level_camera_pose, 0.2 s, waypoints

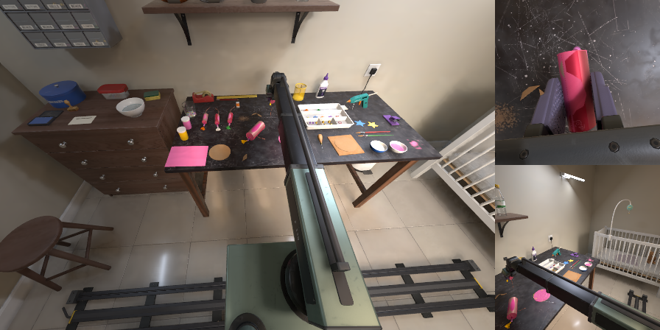R 157 559 993, -2 85 53, 100 0 4, 29. Base. Camera 678, 0 78 62, 100 0 0
R539640498498585553600500504029 B500500500

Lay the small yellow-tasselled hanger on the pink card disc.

R540640497498585553600500504027
